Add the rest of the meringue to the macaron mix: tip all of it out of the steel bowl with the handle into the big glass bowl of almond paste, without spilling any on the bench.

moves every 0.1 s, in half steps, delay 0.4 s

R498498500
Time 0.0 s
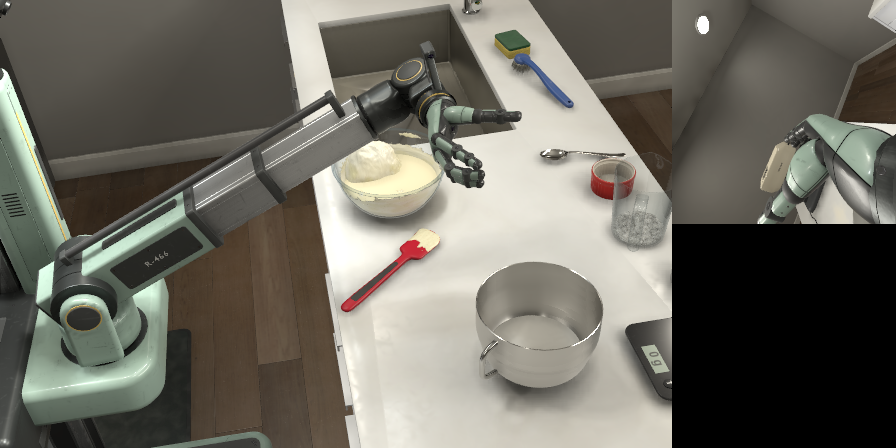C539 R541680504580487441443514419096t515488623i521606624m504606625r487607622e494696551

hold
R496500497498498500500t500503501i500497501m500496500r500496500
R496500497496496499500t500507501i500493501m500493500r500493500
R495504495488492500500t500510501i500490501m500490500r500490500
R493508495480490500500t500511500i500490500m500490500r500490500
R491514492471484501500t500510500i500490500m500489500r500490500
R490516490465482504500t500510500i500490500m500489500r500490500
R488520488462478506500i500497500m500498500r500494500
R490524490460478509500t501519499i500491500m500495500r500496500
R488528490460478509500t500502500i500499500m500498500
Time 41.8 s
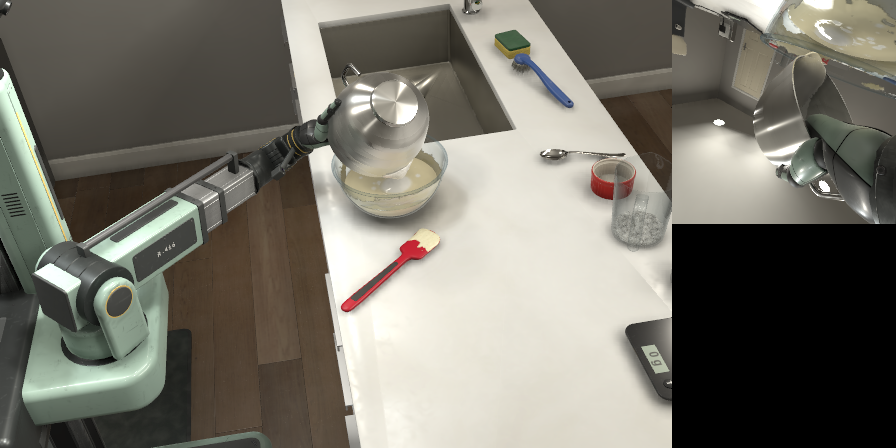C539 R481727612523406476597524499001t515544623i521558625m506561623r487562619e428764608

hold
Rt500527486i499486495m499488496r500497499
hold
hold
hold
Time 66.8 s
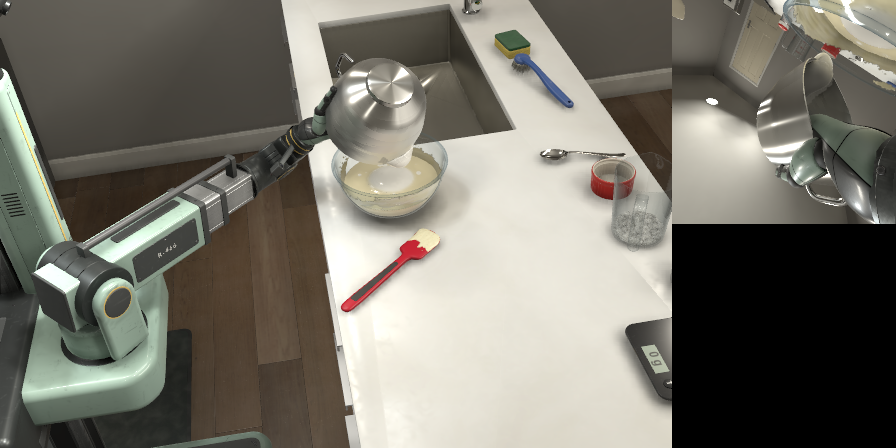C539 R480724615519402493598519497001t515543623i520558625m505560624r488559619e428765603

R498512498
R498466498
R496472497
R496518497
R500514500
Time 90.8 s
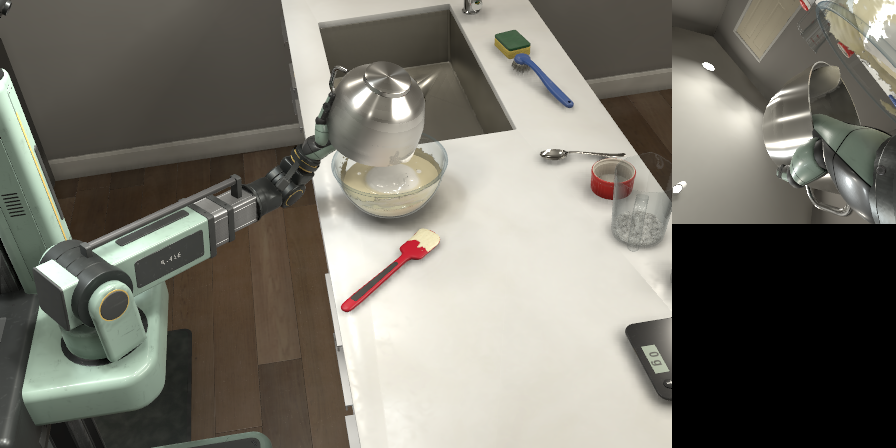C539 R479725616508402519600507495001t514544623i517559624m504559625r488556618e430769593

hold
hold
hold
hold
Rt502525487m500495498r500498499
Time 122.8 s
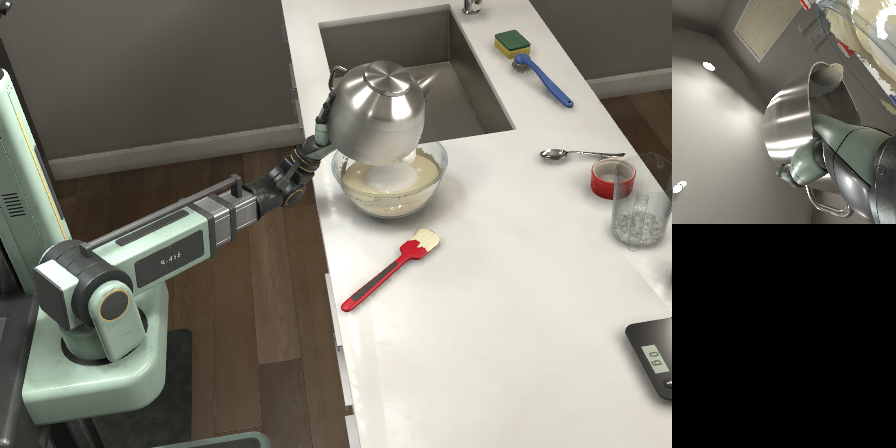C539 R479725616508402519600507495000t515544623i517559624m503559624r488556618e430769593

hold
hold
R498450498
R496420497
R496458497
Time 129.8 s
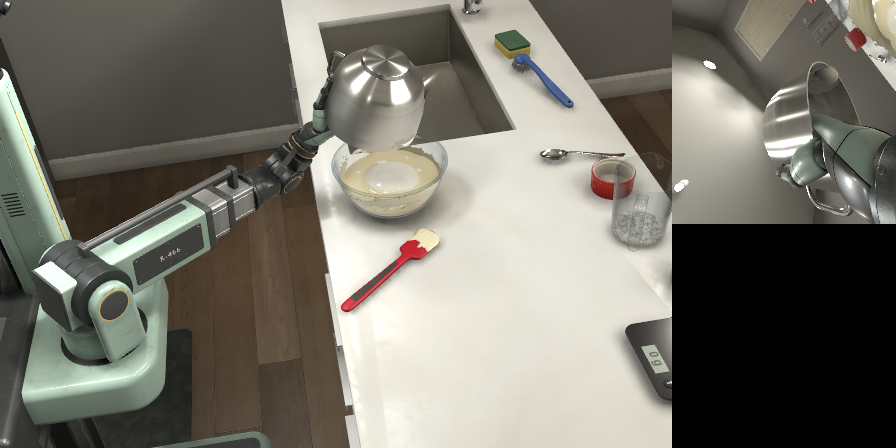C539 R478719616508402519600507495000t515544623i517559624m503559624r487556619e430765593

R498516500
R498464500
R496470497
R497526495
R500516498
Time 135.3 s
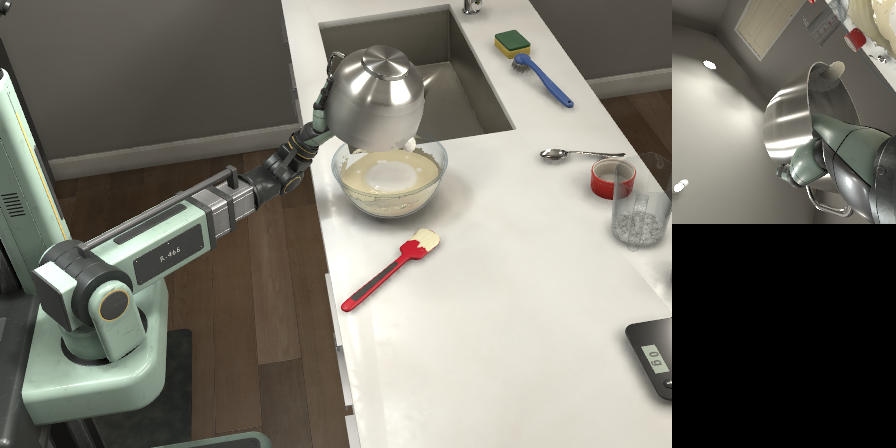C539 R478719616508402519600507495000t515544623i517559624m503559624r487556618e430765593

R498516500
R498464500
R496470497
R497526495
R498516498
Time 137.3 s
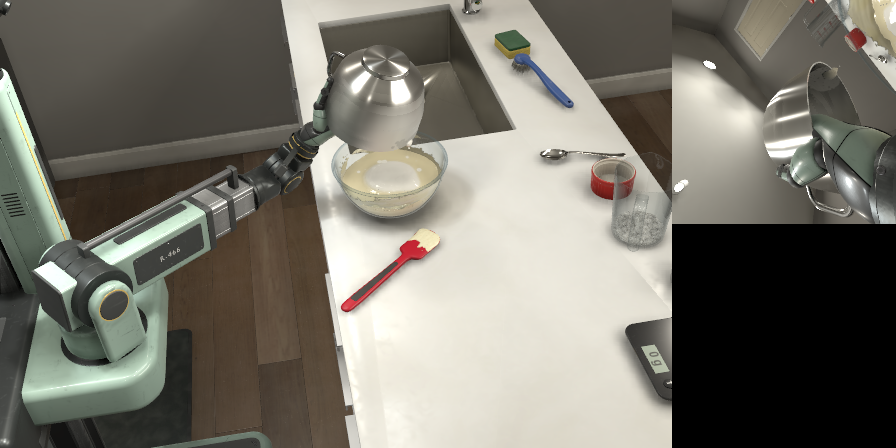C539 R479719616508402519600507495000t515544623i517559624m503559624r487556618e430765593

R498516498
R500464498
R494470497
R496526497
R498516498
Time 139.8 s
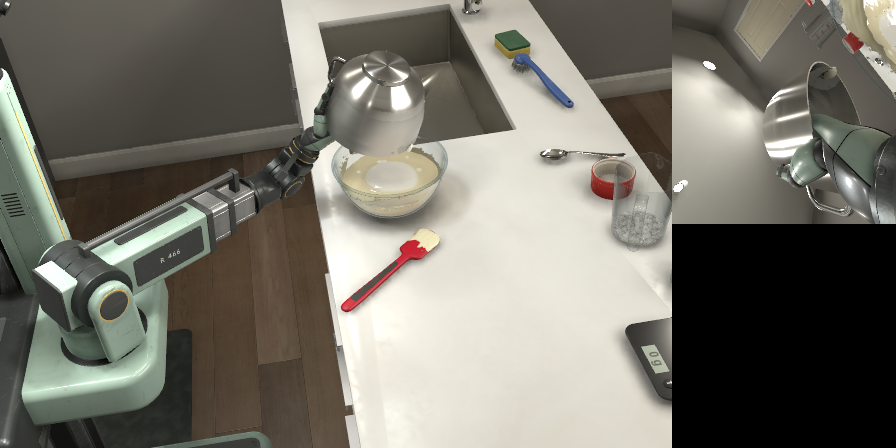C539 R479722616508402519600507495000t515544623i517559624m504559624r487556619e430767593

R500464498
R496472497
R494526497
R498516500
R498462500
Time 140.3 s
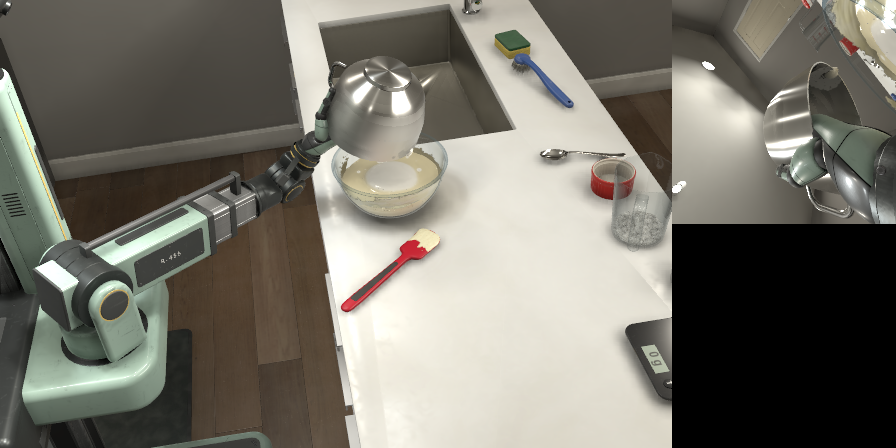C539 R479719616508402519600507495000t515544623i517559624m504559624r487556619e430765593

R496470497
R497532495
R498560498
hold
R496502497
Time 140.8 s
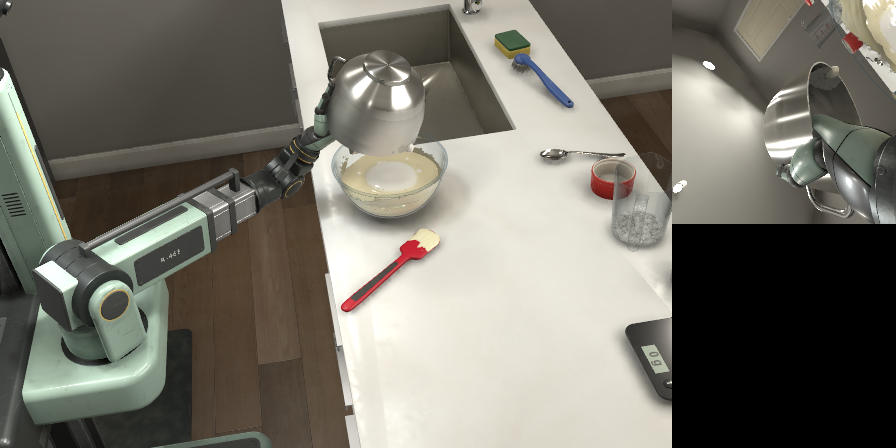C539 R478716616507402519600507495000t515544623i517559624m504559624r487556619e430762593

R496494497
hold
hold
hold
hold
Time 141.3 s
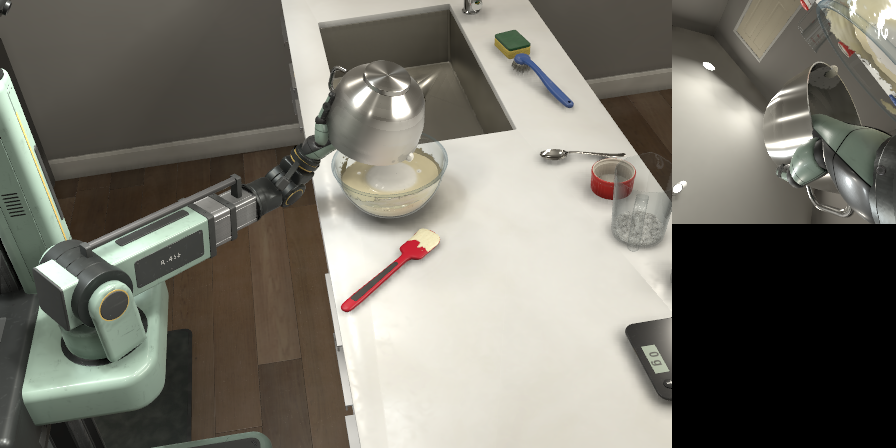C539 R479725616508402519600507495000t515544623i517559624m504559624r487556619e430769593

hold
hold
hold
hold
hold
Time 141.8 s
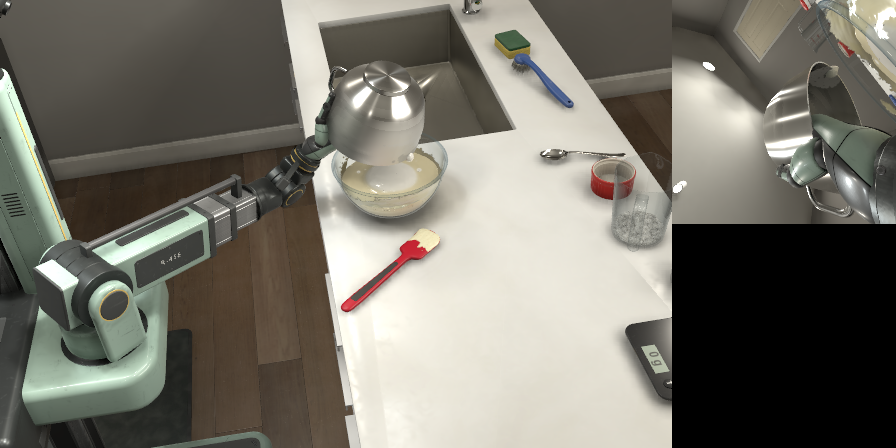C539 R479725616508402519600507495000t515544623i517559624m504559624r487556619e430769593

hold
hold
hold
hold
hold
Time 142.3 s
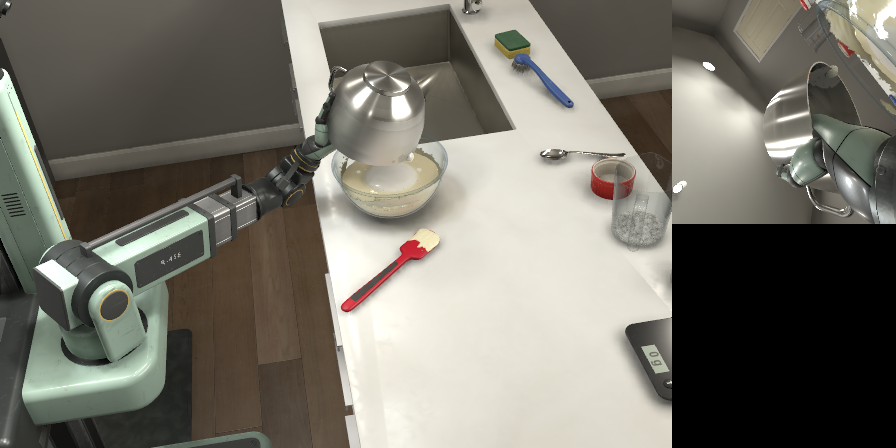C539 R479725616508402519600507495000t515544623i517559624m504559624r487556619e430769593

hold
hold
hold
hold
hold
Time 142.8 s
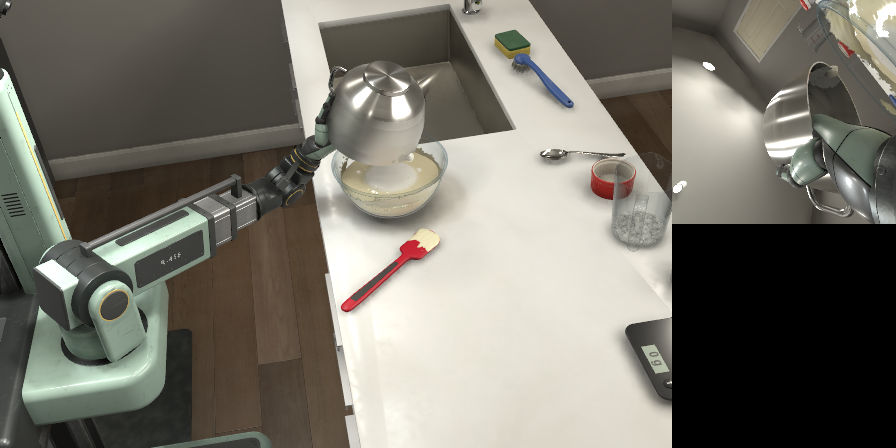C539 R479725616508402519600507495000t515544623i517559624m504559624r487556619e430769593

R498486498
R498448498
R498420498r501498499
R496464497
R496524497
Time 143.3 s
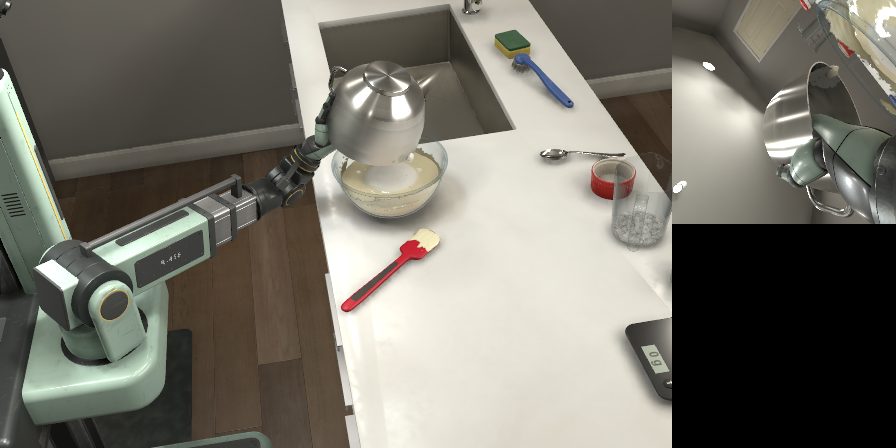C539 R479725616508402519600507495000t515544623i517559624m504559624r487556619e430769593

R498516498
R498462500
R496472497
R496526497
R498518498
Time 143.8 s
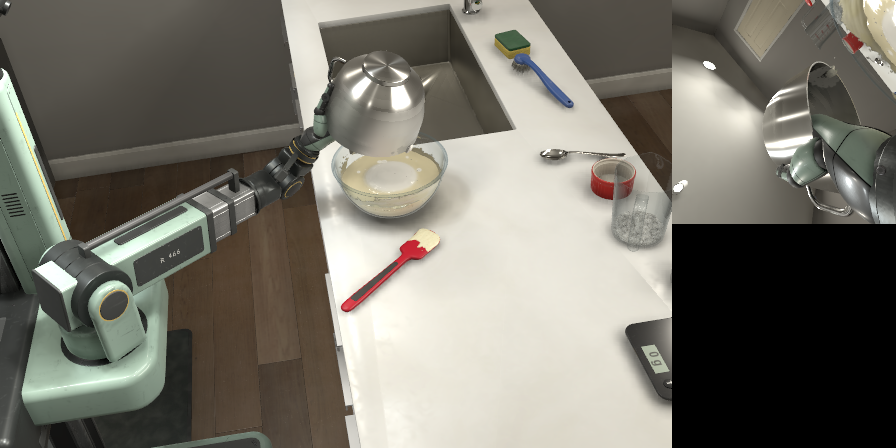C539 R479722616508402519600507495000t515544623i517559624m504559624r488556618e430767593

R498464498
R494470497
R496524497
R498516500
R498464500
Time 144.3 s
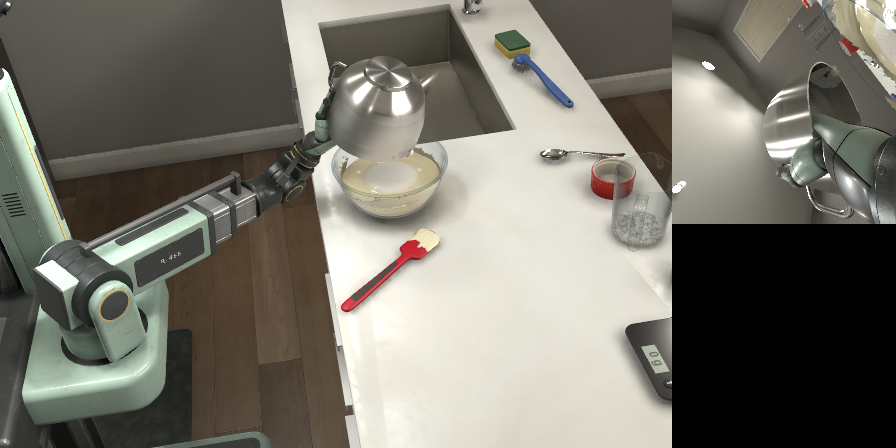C539 R479720616508402519600507495000t515544623i517559624m504559624r488556618e430765593

R496470497
R497526495
R500516498
R498464498
R494470497
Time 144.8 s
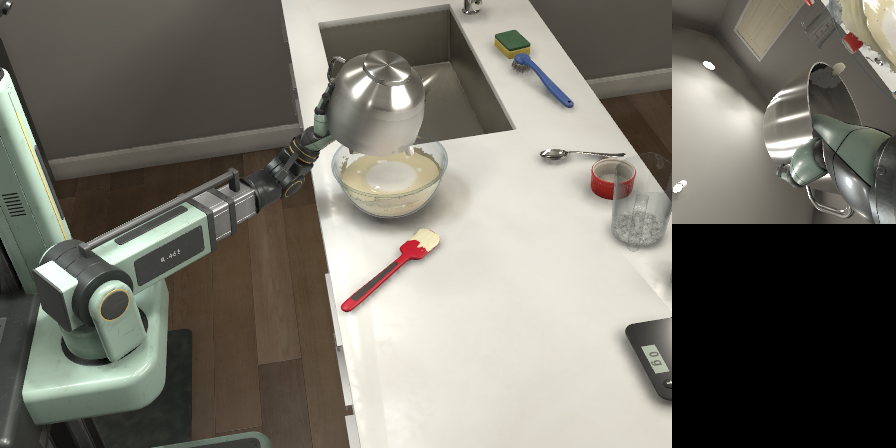C539 R478717616507402519600507495000t515544623i517559624m504559624r488556618e430762593

R494524497
R498516498
R500462500
R496470497
R496526497
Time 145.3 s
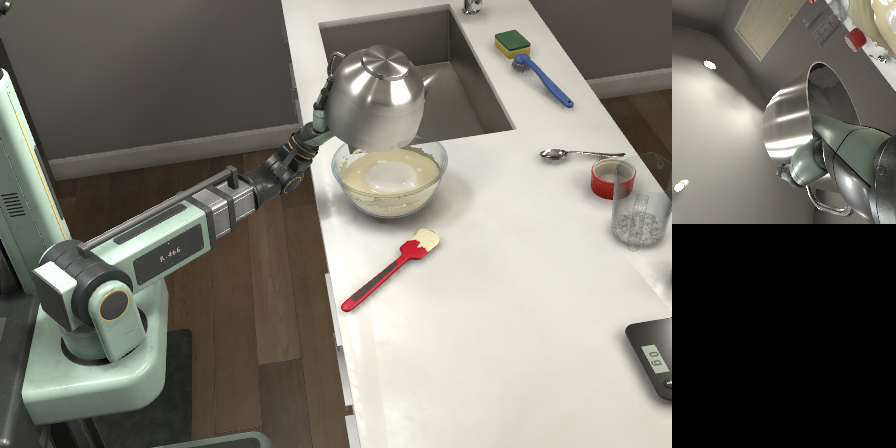C539 R478719616508402519600507495000t515544623i517559624m504559624r488556618e430765593

R498516498
R498464498
R496470497
R496526497
R500516500
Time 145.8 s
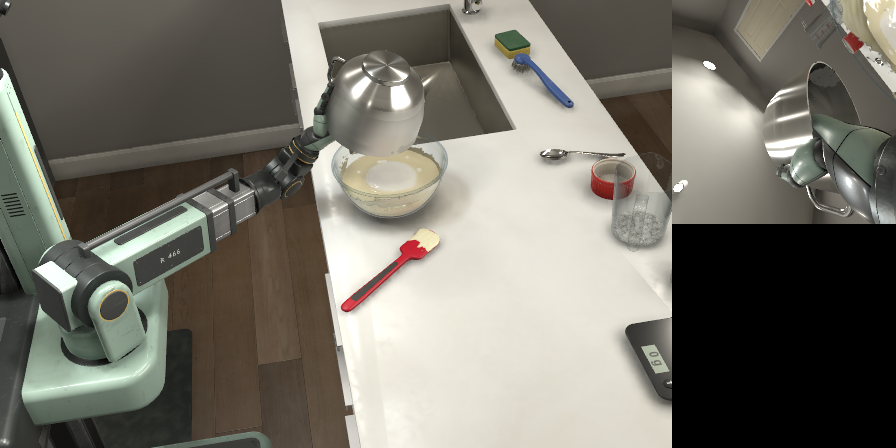C539 R479722616508402519600507495000t515544623i517559624m504559624r488556618e430767593

R498462498
R494470497
R495526495
R498518498
R500464500
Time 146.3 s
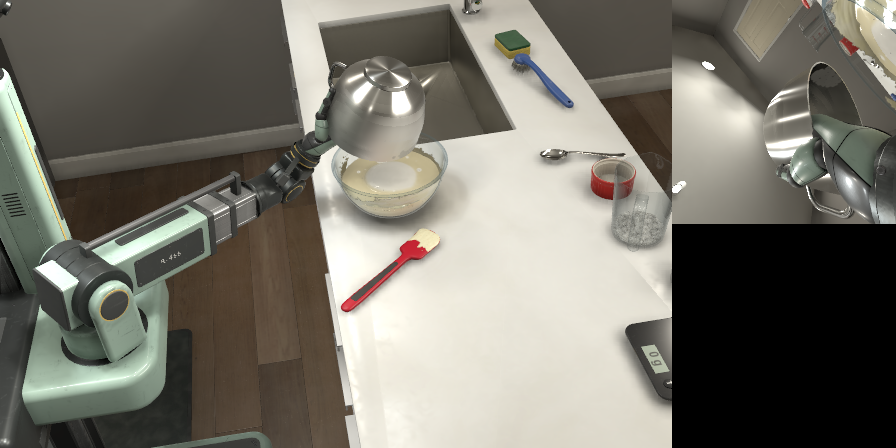C539 R479719616508402519600507495000t515544623i517559624m504559624r488556618e430764593

R496470497
R496524497
R498516498
R498462500
R496470497
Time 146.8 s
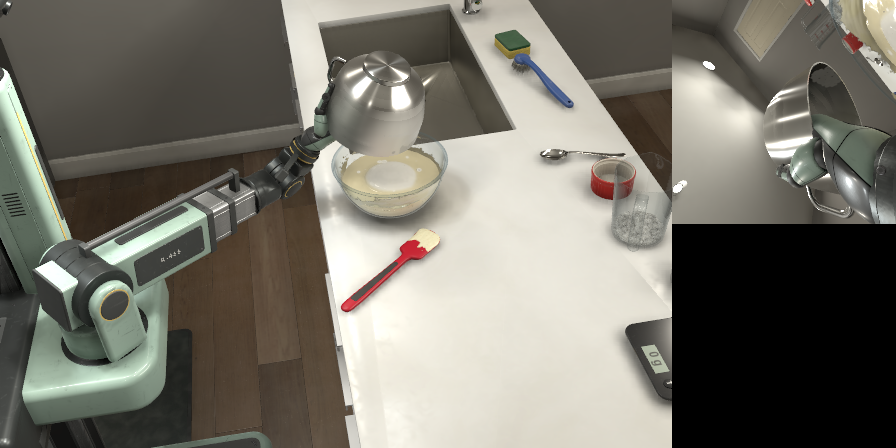C539 R478717616507402519600507495000t515544623i517559624m504559624r488556618e430762593

R496526497
R498516498
R498464498
R494470497
R496526497
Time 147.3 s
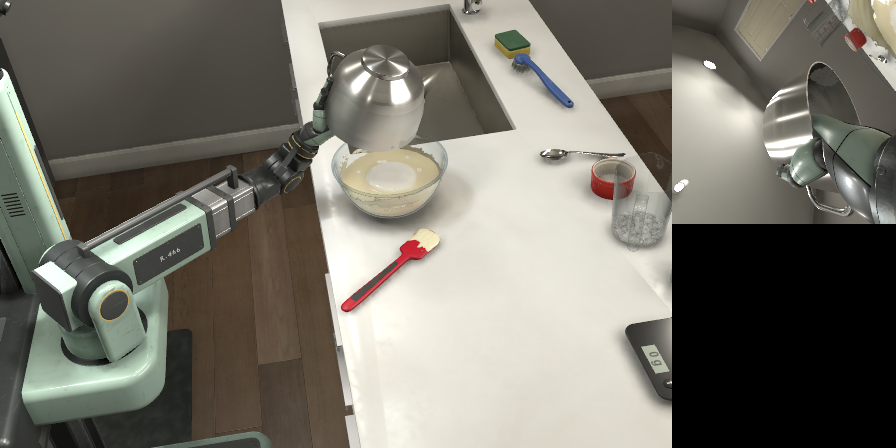C539 R478719616508402519600507495000t515544623i517559624m504559624r488556618e430765593

R500516500
R500462500
R497470495
R495526495
R498516498
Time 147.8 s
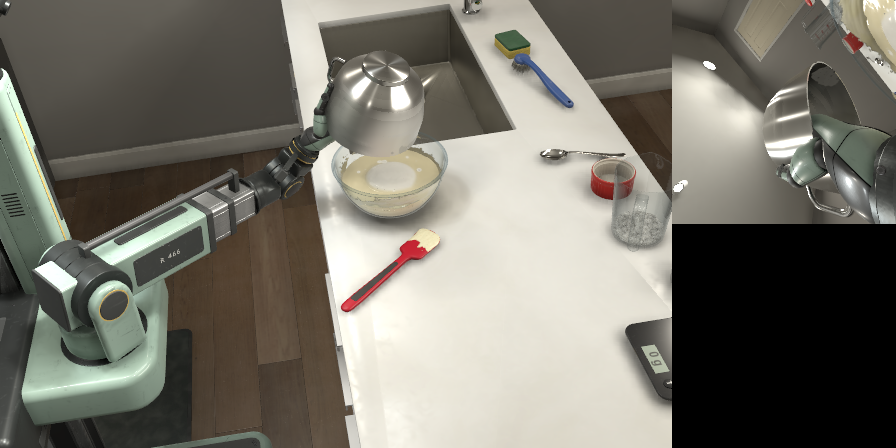C539 R479722616508402519600507495000t515544623i517559624m504559624r488556618e430767593

R498462500
R496470497
R496526497
R498518498
R498464500t499526486m500494497r500499500
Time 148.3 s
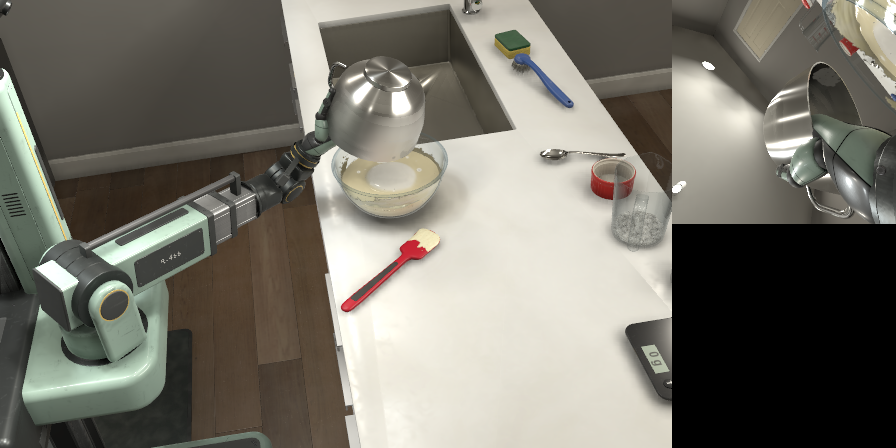C539 R479719616508402519600507495000t515544623i517559624m504559624r488556618e430764593

R494470497
R496524497
R498516498
R500462498
R496470497
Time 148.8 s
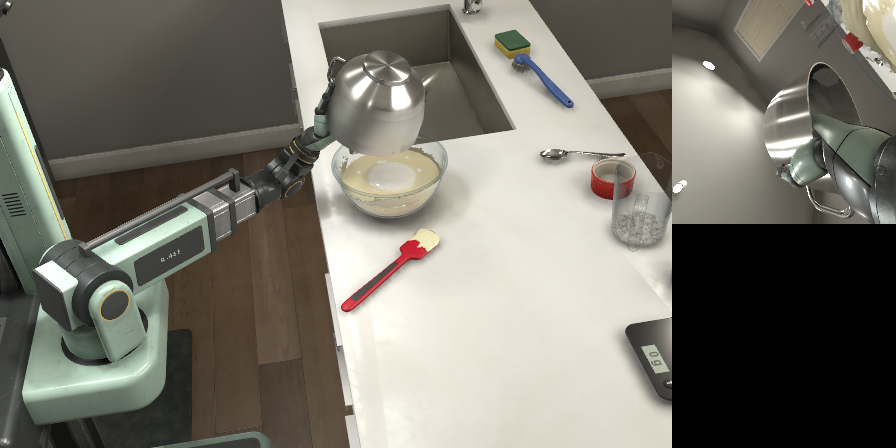C539 R478717616507402519600507495000t515544623i517559624m503559624r488556619e430762593

R496532497
R498562498m501495498
hold
hold
hold
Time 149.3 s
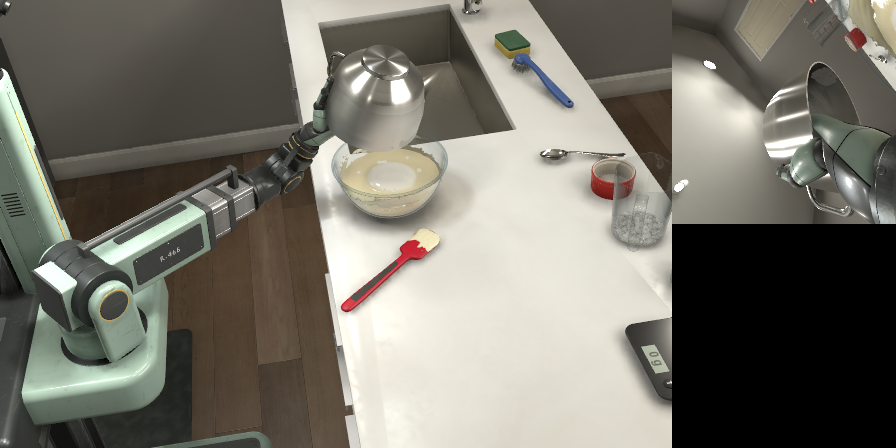C539 R479719616508402519600507495000t515544623i517559624m503559624r488556619e430765593

hold
hold
hold
hold
hold
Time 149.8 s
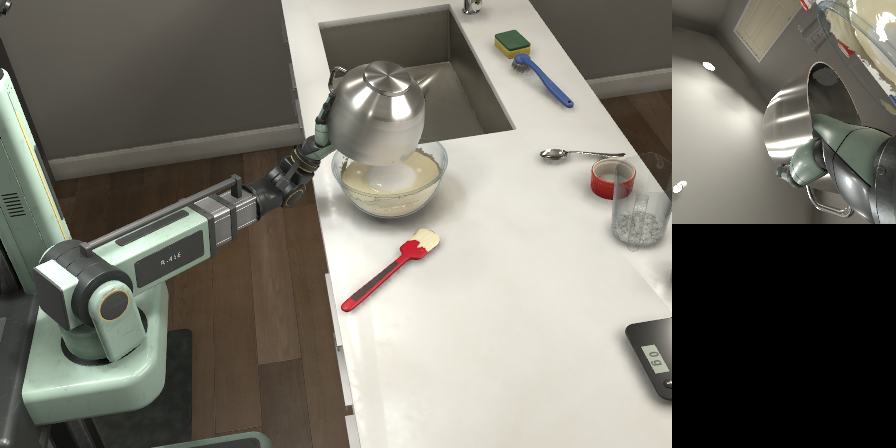C539 R479725616508402519600507495000t515544623i517559624m504559624r488556619e430769593

hold
hold
hold
hold
hold
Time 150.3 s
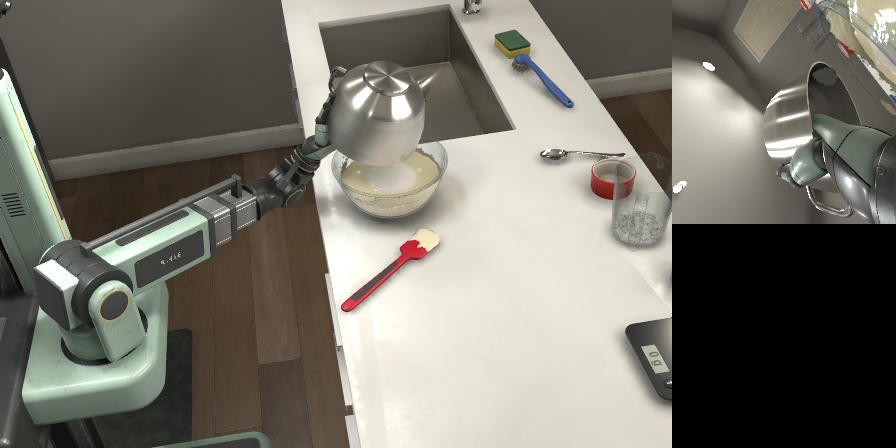C539 R479725616508402519600507495000t515544623i517559624m504559624r488556619e430769593

hold
R498490500504500499500
R500486498508500501500
R500480498517502507500
R503476494525502508500
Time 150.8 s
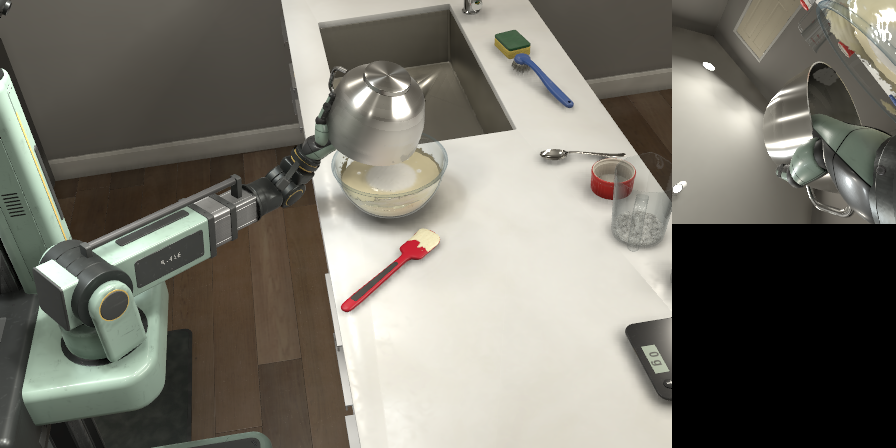C539 R479725616508402519600507495000t515544623i517559624m504559624r488556619e430769593

R502474490533504508500
R500476486537504507500
R499476482540504503500
R500474478542504501500
R503472474542504501500
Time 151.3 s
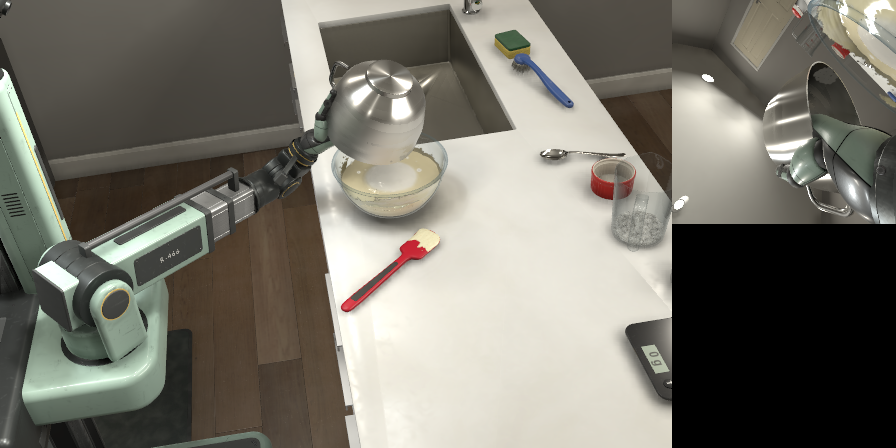C539 R480722615514401507599514495000t515544623i517559624m504559624r488556619e429765597

R507470471542504503500
R511466470541502509500
R516462468540500513500
R520460467540500517500
R523460463539498519500
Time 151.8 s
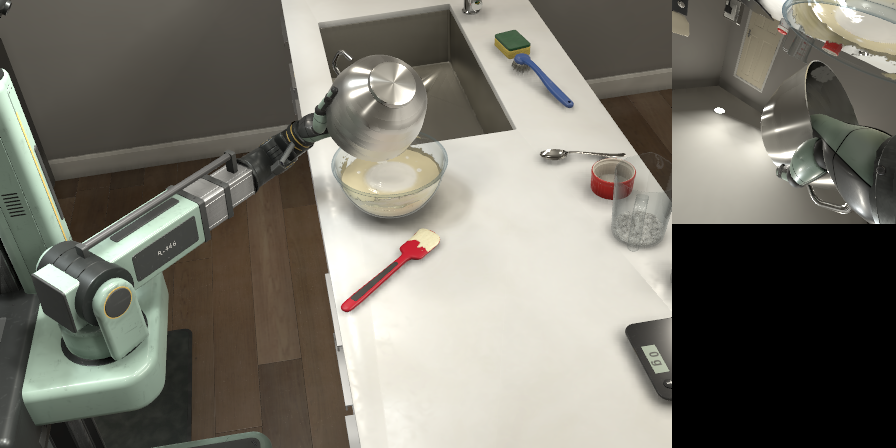C539 R481718609519405477598520497000t515544623i517559624m504560624r488558619e429758605

R525462462539498521500
R525464462539496523500
R525468462539498523500i502481492r500495498
R525472462541496523500
R523478459541498521500
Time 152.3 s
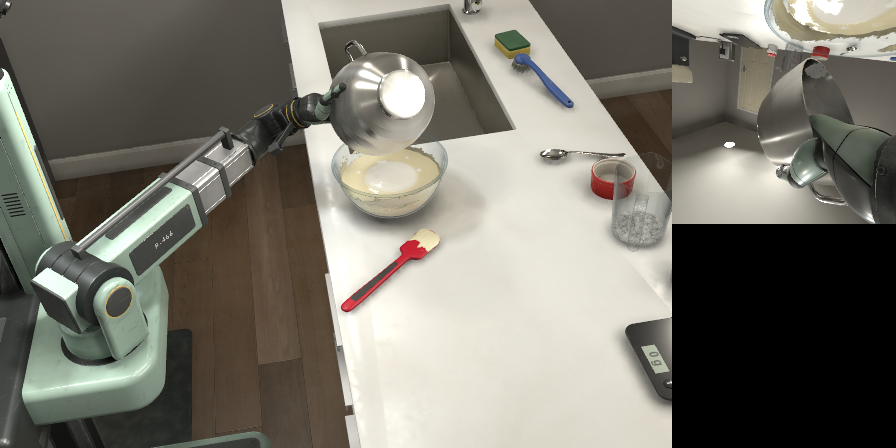C539 R486712602533419451594535505000t514543623i518557624m504560624r487560620e429743608

R523484459543496522500
R523488459543498522500
R523490459543496522500
R523492459543498522500
R522492457543496522500
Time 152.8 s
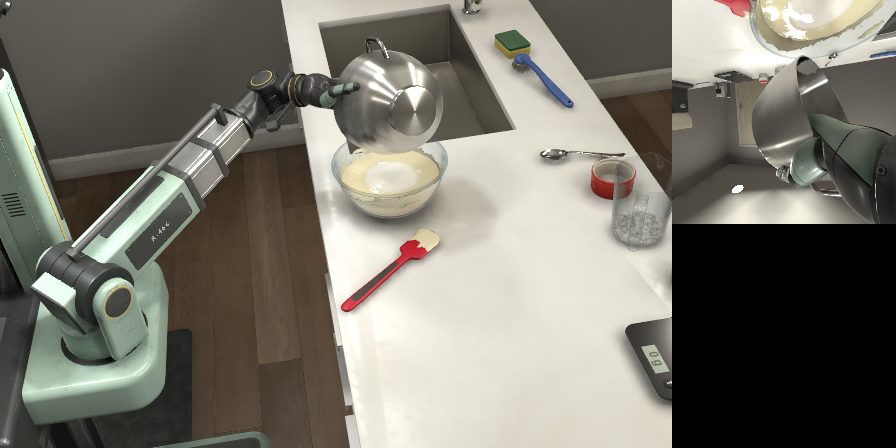C539 R492708593547444432585549519000t512543623i516556624m504560624r487562620e430727606

R522494455543498522500
R522496453543498522500t503528486i503485493m500494498r501492497
R522498453545498522500
R522500453545498522500
R521500453545498522500t505529486i502488495
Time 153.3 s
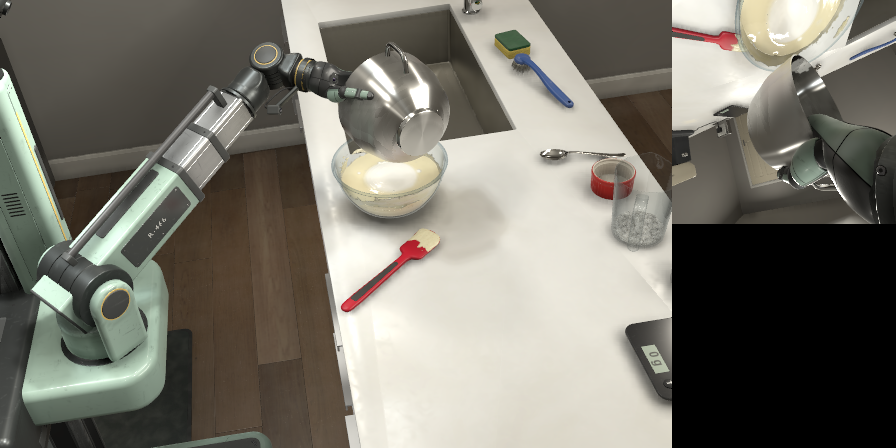C539 R498709585557477421575556537000t511542623i517554623m504560624r487564620e434712599

R521500453543498522500
R521500453545498522500t507530485i502491496r499490496
R521500453545498522500
R521502453545498522500t507530485i500493497
R520506455545498522500t508530485i500495498r500490496
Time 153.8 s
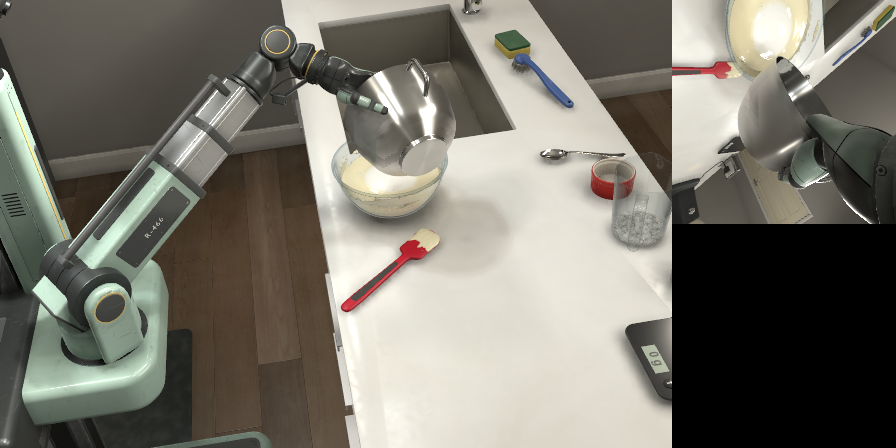C539 R503711575558513420564554555000t510541624i519553623m504560625r488566621e441699587

R518510456545498522500m500495498
R515512460545498522500
R512514466541498519500t509531485i499494498m500494498
R509514473535500518500
R505510481528500513500t509531484
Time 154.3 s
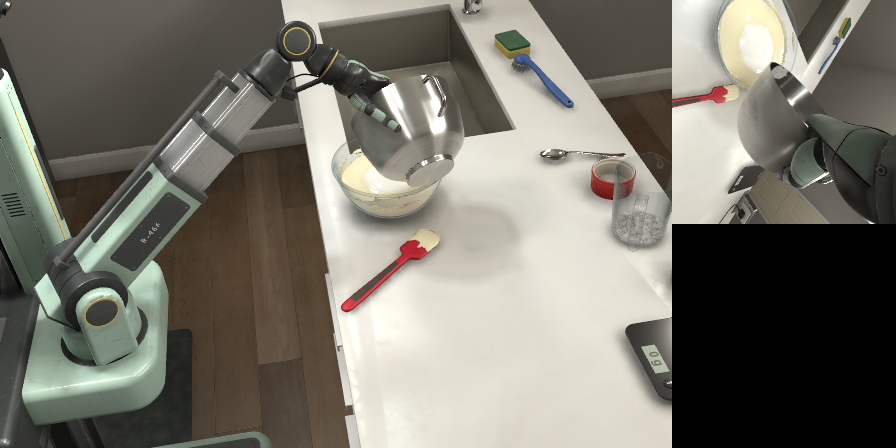C539 R508715566554547430553545572000t510542623i522553623m504560625r487567620e450689571

R502506488521500510500t509531484i499493497
Rr500491497
Rt510531484
hold
hold
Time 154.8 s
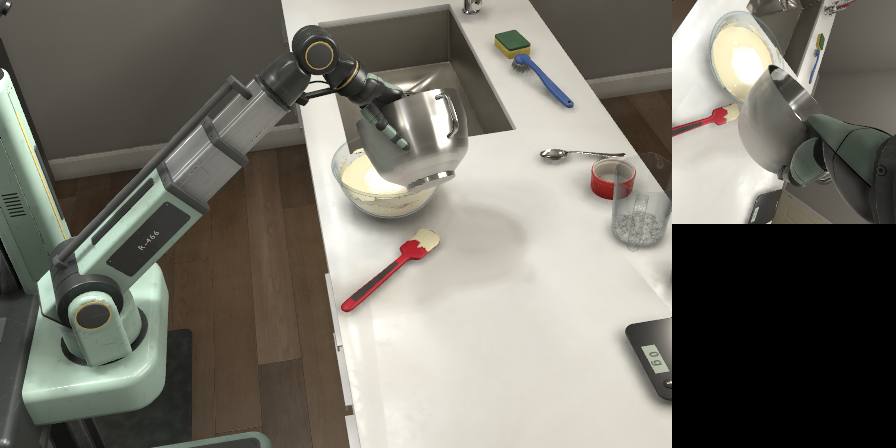C539 R510719562546569444548534581000t511542624i521554624m503560625r487566620e457686559

R496494497504500499500
Rt511531483
hold
hold
Rt511531484
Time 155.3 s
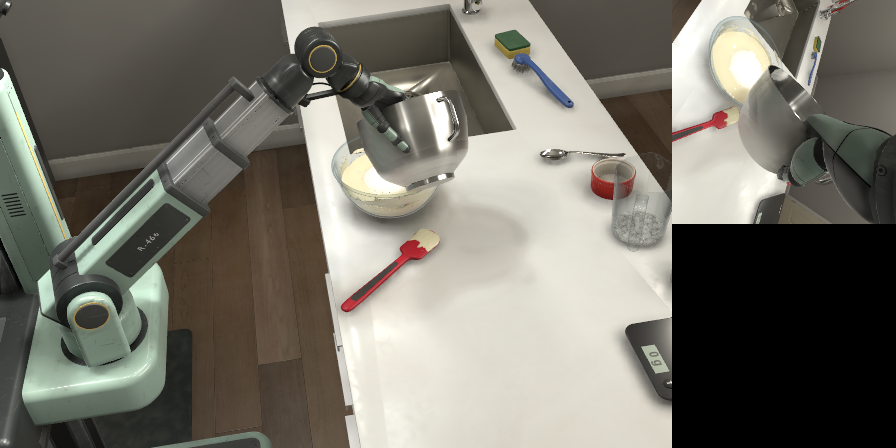C539 R511719561545570445547533582000t511542624i521554624m503560625r487566620e457686558

hold
hold
hold
Rt511531484
Ri500493498
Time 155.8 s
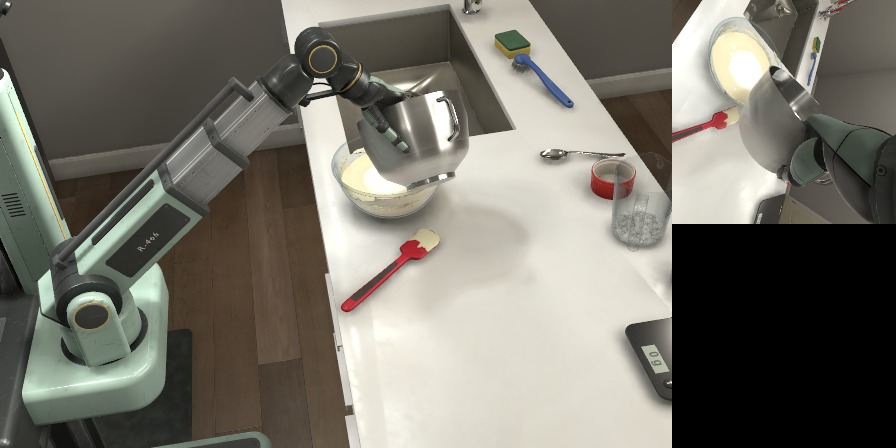C539 R510719561545571446547533582000t512543624i521554624m503560625r487566620e458686558

hold
hold
Rm500493497
hold
Rt511530484
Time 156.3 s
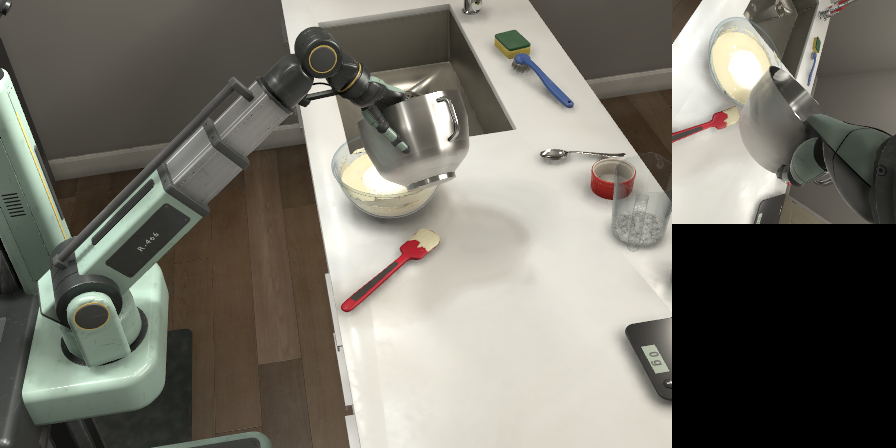C539 R510719561545571446547533582000t513543624i522555625m503560625r487566620e458686558

Rm501494497
hold
hold
Rm500493497r501491496
hold
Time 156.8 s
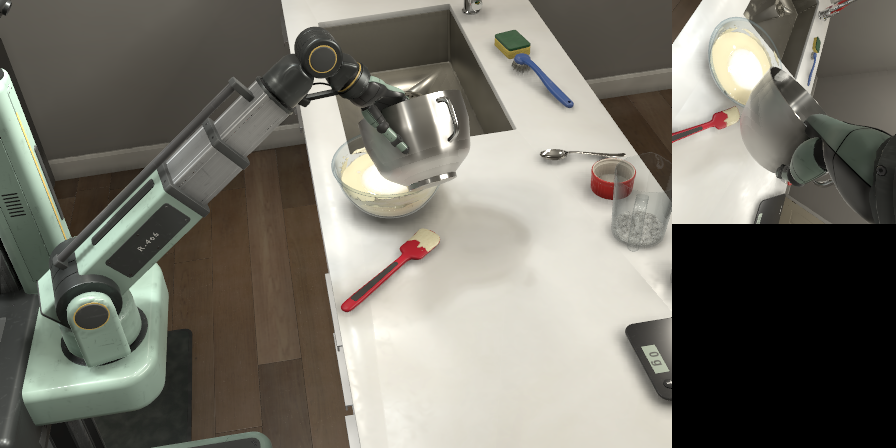C539 R510719561545571446547533582000t514543624i522555625m503560625r487566620e458686558

hold
hold
hold
hold
hold
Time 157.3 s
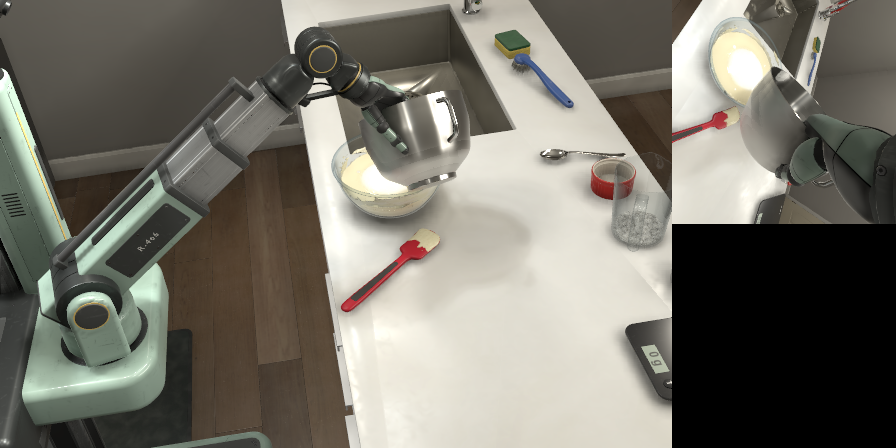C539 R510719561545571446547533582000t515543624i522555625m503560625r487565619e458686558

hold
hold
hold
R499496496505504497500
R502496490507508497500
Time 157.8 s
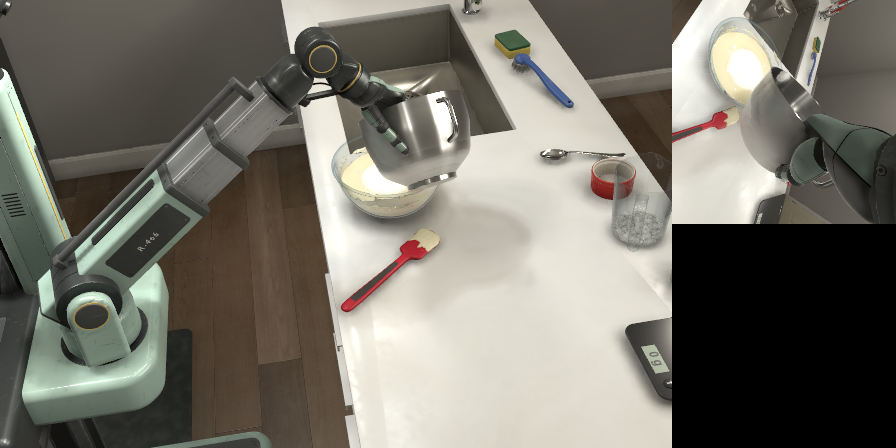C539 R510719561545571446547533582000t515543624i522555625m503560625r487565619e458686558

R506494479513516496500
R510494469517522495500
R513494460522528492500
R517496452524534490500t510531483
R520496447526538490500
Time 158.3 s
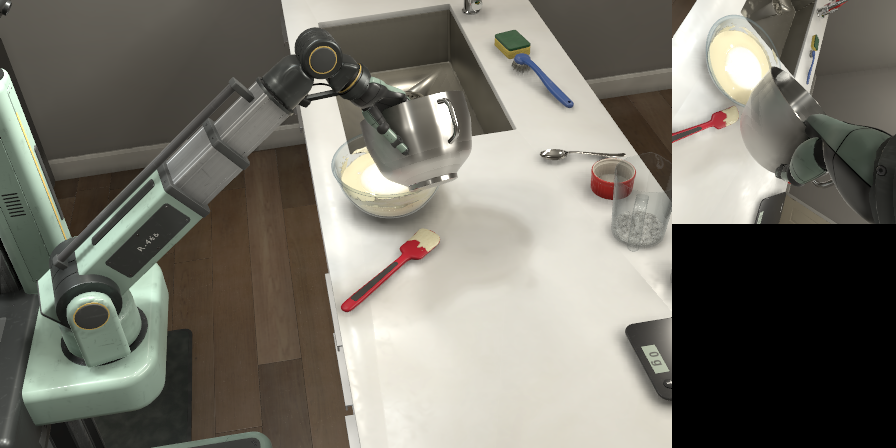C539 R511719560544572446550531581000t515543624i522555625m503560625r487565619e458686557

R520498445528538491500
R520500445528538491500
R518502444528538491500m501493497
R518504442526538490500
R521504441526538490500
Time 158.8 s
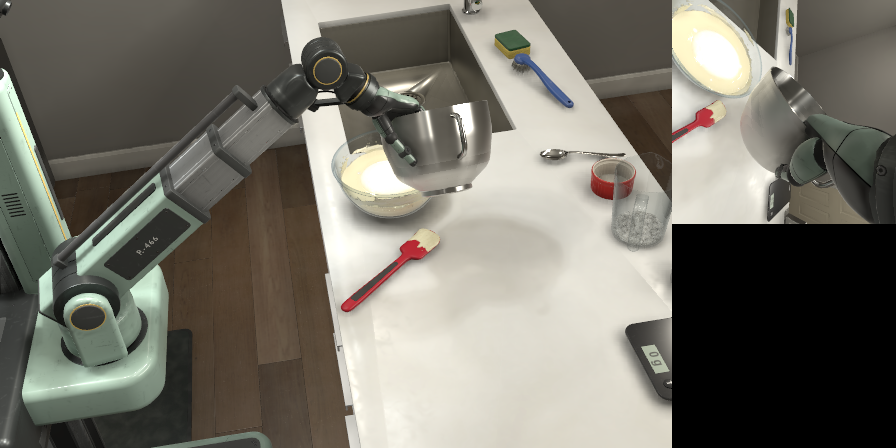C539 R515720550534578448570516570000t515543624i522555625m503560625r487565619e460687550

R521508439526538490500
R521510439526540490500i498493497
R521514437526540488500
R521518437526538488500
R522522433526538488500t509531483i500492497
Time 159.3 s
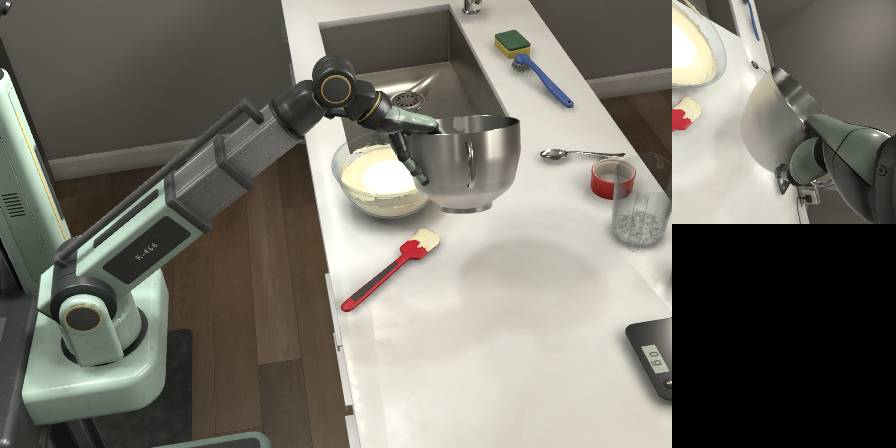C539 R520722539524586455587501549000t516543624i522555625m504559625r487565619e464689541

R522526431526538488500i500492497
R523534427526538490500
R526540423526538490500t508531483
R527554417524538490500
R529568414522536488500
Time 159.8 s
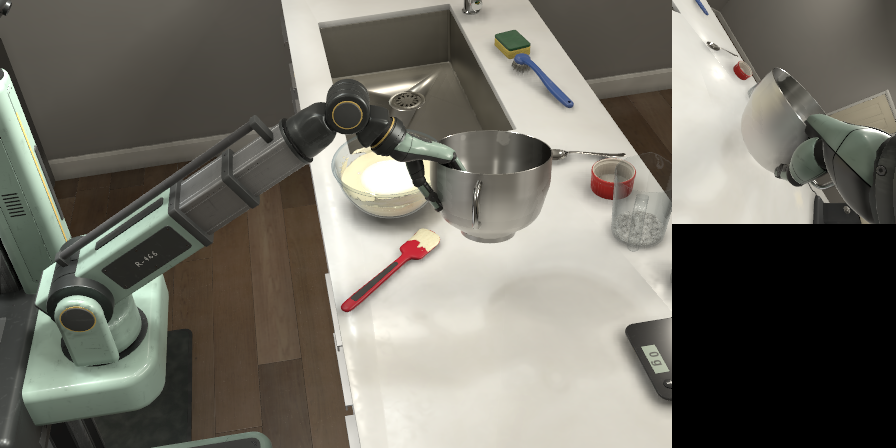C539 R525727525517593466597490521000t516542624i522555625m504559625r487564619e468694531

R528584413520532489500t507531483
R526594421516524491500
R522604433509514494500r501494498
R518608446
R511600461501502496500t506531483i499491496r501495498
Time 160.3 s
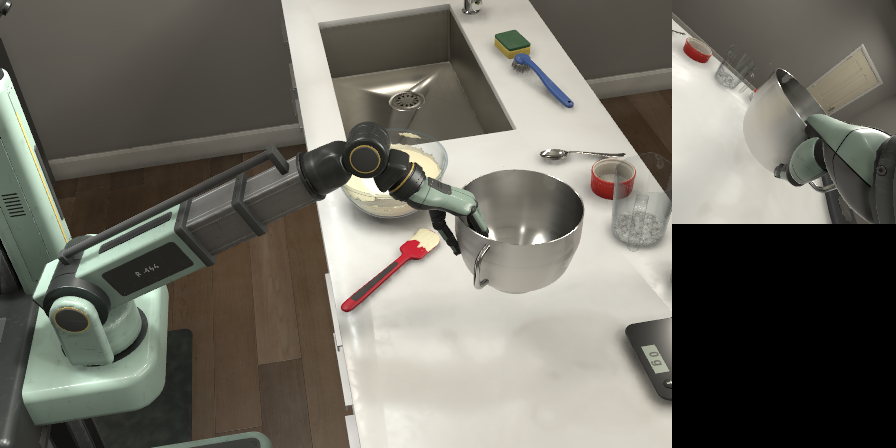C539 R531741509514597479598484492000t517542624i522555625m504558625r487562618e473705519

R504586476
R500566488t505531483r500495498
R499548494
R498534498
R498524498
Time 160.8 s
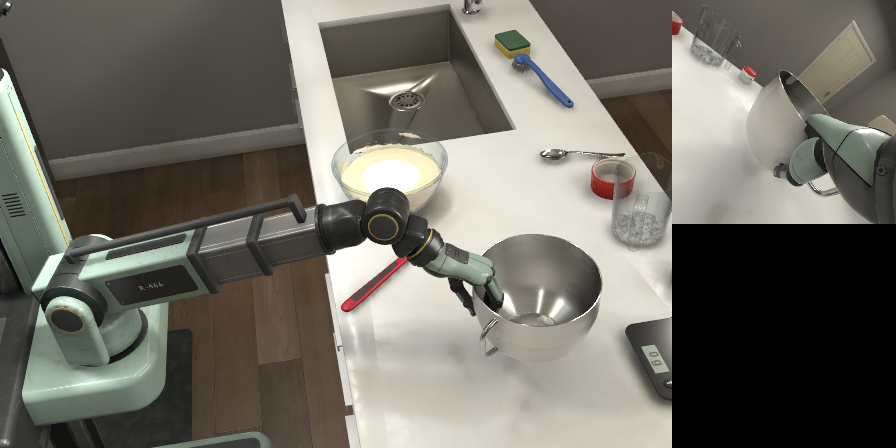C539 R535763498514597482597483485000t517542624i522555625m504558624r488561618e476724510

R498516500
R498510500t504531483
R498504500499500496500
Ri499490496
hold
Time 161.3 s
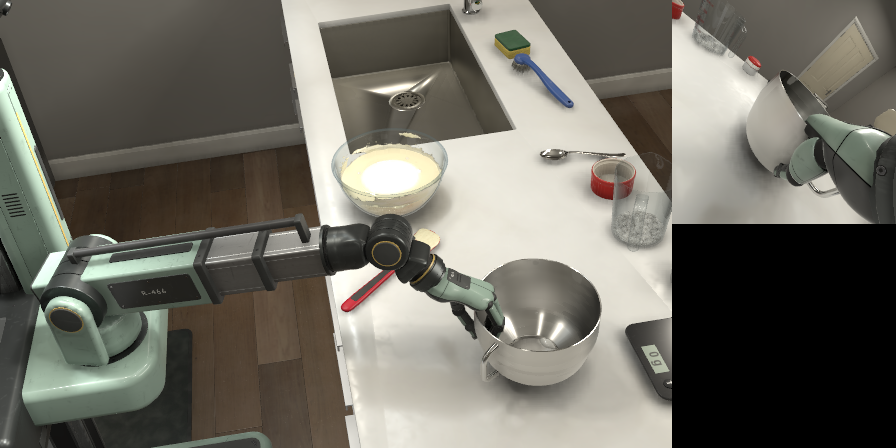C539 R536772497514597482597483485000t517542624i522555625m504557624r487561618e476732509

hold
R496502499500500500500t503523489i499492497m500496498r501496499
R496500499502500502500t501508497i500497499m500499499r500499500
R496500497504498503500t500499500i500501500m500501500r500501500
R496498497506498503500
